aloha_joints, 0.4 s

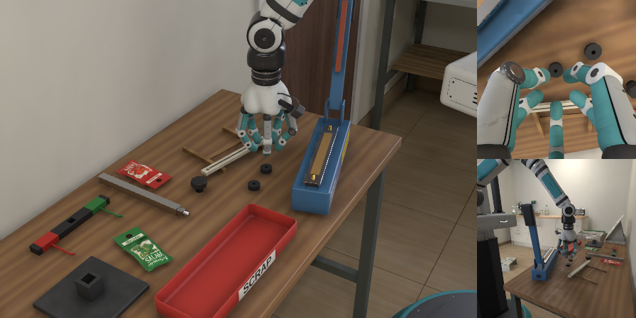R joints -43 45 100 0 35 9, 457 374 78, 1 0 -100, 83 56 1, 37, tips 0 -27 146, 25 -8 147, 15 21 146, -16 21 146, -25 -8 147. Torso joints 730. Base. Camera -346 1079 731, 66 -52 -54, -63 -78 -3
[-0.754, 0.785, 1.744, -0.002, 0.604, 0.163, 0.24, 0.000, -0.027, 0.146, 0.025, -0.008, 0.147, 0.015, 0.021, 0.146, -0.016, 0.021, 0.146, -0.025, -0.008, 0.147, 0.730, 0.000, 0.000, 0.000]

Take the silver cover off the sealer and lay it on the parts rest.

[-0.753, 0.743, 1.752, -0.002, 0.642, 0.162, 0.24, 0.000, -0.027, 0.147, 0.025, -0.009, 0.146, 0.015, 0.022, 0.146, -0.015, 0.021, 0.146, -0.026, -0.008, 0.147, 0.730, 0.000, 0.000, 0.000]
